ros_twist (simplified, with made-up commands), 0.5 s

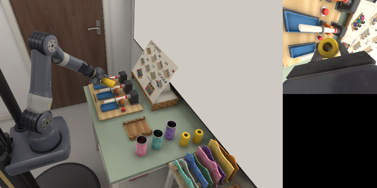R 482 294 156, 70 -1 -71, 60 55 59, 49. Base. Camera 260 -776 977, 31 70 -65, 93 -37 5

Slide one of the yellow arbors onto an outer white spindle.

twist: {linear: {x: -0.155, y: 0.162, z: -0.052}, angular: {x: -0.76, y: 0.00, z: 0.77}}
gripper: {position: 0.040}
cmd_vel: {linear: {x: 0.000, y: 0.000}, angular: {z: 0.000}}
